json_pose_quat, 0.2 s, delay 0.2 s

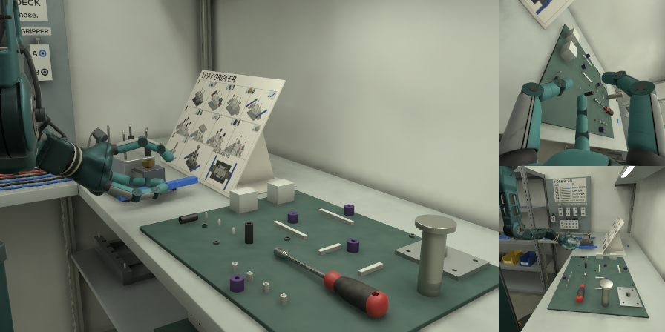R 429 -45 102, 46 -85 -27, -70 -53 49, 44, tips 0 -26 153, 38 22 152, -17 10 152. Base. Camera -393 -400 361, 94 21 -26, 22 -98 0
{"arm": {"position": [0.429, -0.045, 0.102], "rotation": [0.436, 0.766, -0.216, 0.421], "gripper": 0.044, "thumb": [0.000, -0.026, 0.153], "index": [0.038, 0.022, 0.152], "middle": [-0.017, 0.010, 0.152]}, "base": [0.000, 0.000, 0.000]}

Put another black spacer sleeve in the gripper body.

{"arm": {"position": [0.427, -0.051, 0.101], "rotation": [0.431, 0.769, -0.245, 0.404], "gripper": 0.037, "thumb": [0.000, -0.022, 0.153], "index": [0.028, 0.016, 0.152], "middle": [-0.019, 0.011, 0.152]}}
